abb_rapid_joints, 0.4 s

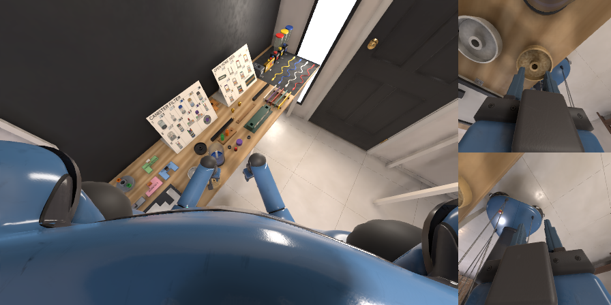R joints -24 -3 97 0 -94 -9, 385 -80 102, 0 0 -100, 54 -84 0, 40. L joints -16 -10 98 0 -88 15, 360 137 73, 0 0 -100, -1 -100 0, 40. Torso joints 791. Base. Camera 93 8 947, 46 6 -89, 13 -99 0
T_ROB_R: MoveAbsJ [-24.0,-3.5,97.4,0.0,-94.0,-9.0], vmax, fine, tool0;
T_ROB_R: g_MoveTo 39.6;
T_ROB_L: MoveAbsJ [-15.6,-9.9,98.5,0.2,-88.5,14.8], vmax, fine, tool0;
T_ROB_L: g_MoveTo 40.0;
Set_torso [790.9];
Set_base [0.0,0.0,0.0];

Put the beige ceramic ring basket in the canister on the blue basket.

T_ROB_R: MoveAbsJ [-24.0,-3.5,97.5,0.0,-94.0,-9.0], vmax, fine, tool0;
T_ROB_L: MoveAbsJ [-15.7,-8.3,89.2,0.1,-80.8,14.4], vmax, fine, tool0;
Set_base [0.0,0.2,0.0];
